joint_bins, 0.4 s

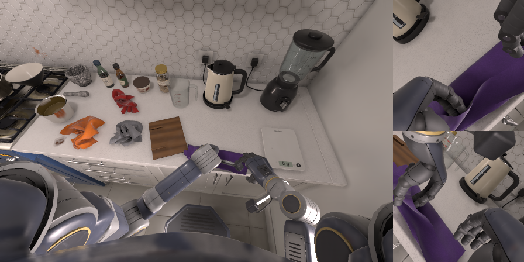R joints 3 -41 9 132 39 -49 -44, 310 -168 510, 24 10 -97, 90 36 26, 50, tips 15 14 124, 21 79 125, 4 79 125, -13 80 121, -28 81 110. L joints -27 6 -24 105 -15 -90 39, 339 -32 470, -17 3 -99, -97 16 17, 22, tips 15 -30 124, 24 -66 125, 6 -68 125, -10 -41 65, -21 -39 58. Torso joints 725. Base. Head 6 57. Camera 101 6 1095, 54 5 -84, 10 -100 0

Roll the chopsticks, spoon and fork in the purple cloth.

128 128 128 128 128 128 128 133 128 128 128 128 128 128 128 128 128 128 128 128 128 128 128 128 127 128 128 128 128 128 78 128 128 128 127 128 128 128 128 128 128 128 128 128 128 128 128 128 128 128 128 128
